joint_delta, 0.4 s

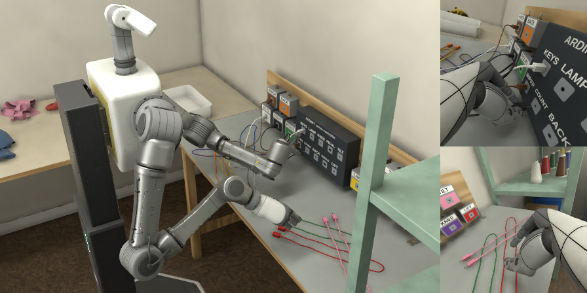R joints -25 16 -11 138 -27 -70 105, 421 -380 922, 69 18 -71, 26 -97 0, 12, tips 15 30 134, 16 71 136, 7 47 80, -11 44 71. L joints 43 -5 -60 60 -21 -105 170, 691 -9 878, 77 5 -64, 5 -100 0, 2, tips 16 -37 134, 17 -62 136, 7 -48 67, -11 -46 60. Torso joints 789. Base. Camera -281 -1371 1916, 36 78 -52, 89 -44 -4

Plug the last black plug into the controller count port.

R500500500499500500500499t500499500i500500500m500500500r500500500 L519498502480534507510498t502481494i504520492m500500500r500500500 B500500500
